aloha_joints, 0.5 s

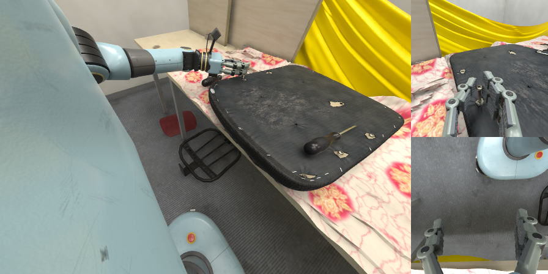R joints -24 0 133 0 -106 0, 217 -242 744, 0 0 -100, 0 100 0, 104. L joints 2 42 72 137 -45 75, 542 427 859, 83 -55 -12, -56 -83 -6, 11. Torso joints 434. Camera 116 63 1104, 35 52 -78, 83 -55 0
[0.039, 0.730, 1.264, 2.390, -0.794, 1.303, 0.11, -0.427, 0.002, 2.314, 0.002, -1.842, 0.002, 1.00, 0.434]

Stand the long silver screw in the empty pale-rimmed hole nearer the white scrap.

[0.043, 0.724, 1.257, 2.384, -0.797, 1.301, 0.09, -0.427, 0.002, 2.314, 0.002, -1.842, 0.002, 1.00, 0.434]
